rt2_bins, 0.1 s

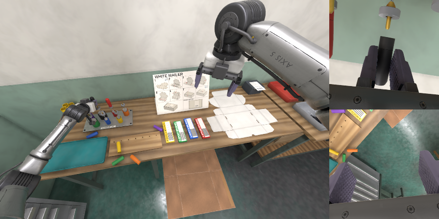R 582 19 491, 0 0 -100, 0 -100 0, 94. L 516 673 181, 77 42 -47, -48 88 0, 21. Camera 230 33 740, 59 27 -76, 42 -91 0

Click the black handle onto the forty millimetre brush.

0 128 128 128 128 128 128 0 128 128 127 128 128 128 225
